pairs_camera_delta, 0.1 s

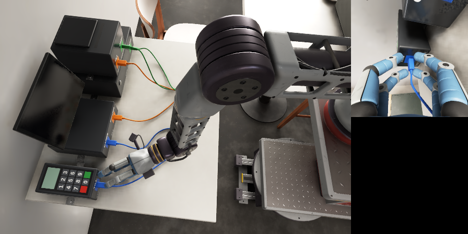R -205 186 690, -89 45 -2, 6 17 98, 19, tips 18 -19 147, 18 17 147, -18 13 146, -18 -10 144. Camera 759, 4 -41 -91

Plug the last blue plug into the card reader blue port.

position x=+4 y=-2 z=-1 rotation rx=+0.0 ry=+0.1 rz=+0.1 grip=+1 thumb thumb_x=+0 thumb_y=+1 thumb_z=+0 index index_x=+0 index_y=+1 index_z=+0 middle middle_x=+0 middle_y=+13 middle_z=+0 ring ring_x=+0 ring_y=-14 ring_z=+2
